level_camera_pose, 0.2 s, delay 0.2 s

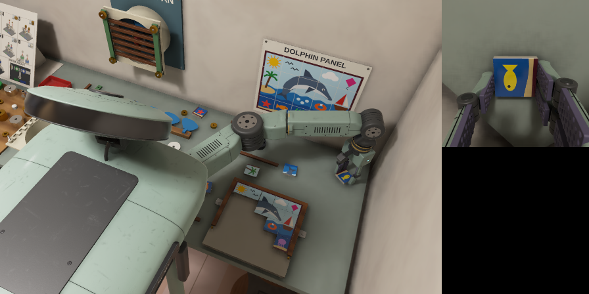R 474 1015 767, 0 100 0, -48 0 88, 44. Base. Camera 1040, 3 76 65, 100 -4 0
R618754442500600500452500588044 B500500500

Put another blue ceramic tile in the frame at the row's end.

R608742433500600500428500569038
